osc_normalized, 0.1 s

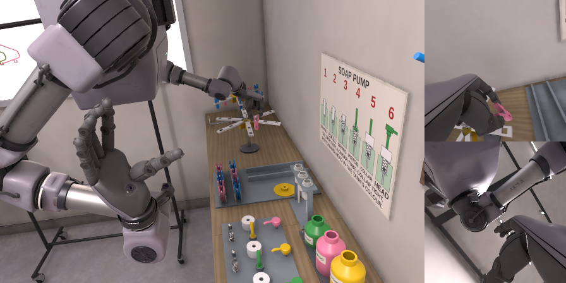R 70 -301 586, 60 -28 75, -75 12 65, 96, tips 15 -12 123, 26 105 124, 5 106 125, -16 106 122, -40 102 103. L 350 516 246, 0 0 -100, -88 -47 0, 10, tips 15 -29 124, 22 -62 126, 5 -45 63, -12 -43 56, -28 -40 51. Base. Camera 177 -692 747, -2 90 -44, 99 -5 -14

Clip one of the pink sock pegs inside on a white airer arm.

[0.000, 0.000, 0.000, 0.000, 0.000, 0.000, -1.00, 0.000, 0.000, 0.000, 0.000, 0.000, 0.000, 0.000, 0.000, 0.000, 0.000, 0.000, 0.000, 0.000, 0.000, 0.000, 0.051, 0.130, 0.001, -0.007, 0.003, 0.037, 1.00, 0.000, 0.000, 0.000, 0.000, 0.000, 0.000, 0.000, 0.000, 0.000, 0.000, 0.000, 0.000, 0.000, 0.000, 0.000, 0.000, 0.000, 0.000]
